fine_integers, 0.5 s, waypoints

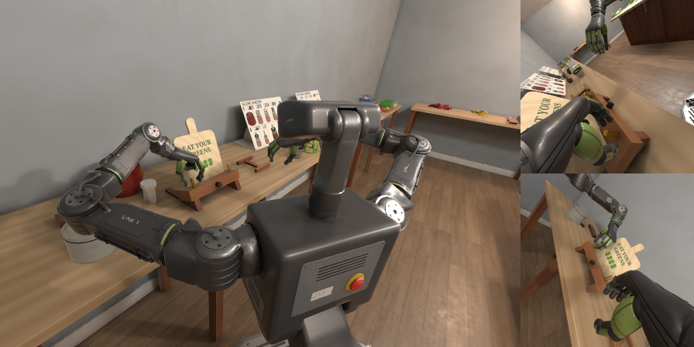R 476 -142 164, 31 15 -94, 27 93 24, 46, tips 15 16 124, 21 77 126, 4 77 125, -13 78 121, -27 80 109. L 502 195 106, -4 -14 -99, -25 96 -12, 37, tips 14 -21 124, 24 -72 125, 6 -73 125, -10 -41 66, -22 -40 59. Base. Camera -306 305 548, 81 -38 -45, -39 -92 8
47639,-14212,16433,4470,28057,2905,4639,1493,1581,12401,2137,7729,12575,389,7712,12545,-1285,7786,12124,-2695,7991,10917,50211,19484,10607,3810,-30566,2021,3679,1446,-2077,12413,2407,-7239,12513,600,-7274,12526,-996,-4053,6573,-2197,-3978,5866,0,0,0

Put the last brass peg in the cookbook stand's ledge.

47648,-14213,16426,4468,28057,2889,4671,1506,1644,12405,2140,7723,12578,392,7731,12550,-1240,7719,12126,-2698,7934,10904,50680,20122,14057,3807,-30566,2023,3647,1461,-2087,12415,2409,-7274,12514,596,-7301,12514,-999,-4010,6594,-2096,-3877,5968,-1,17,-3
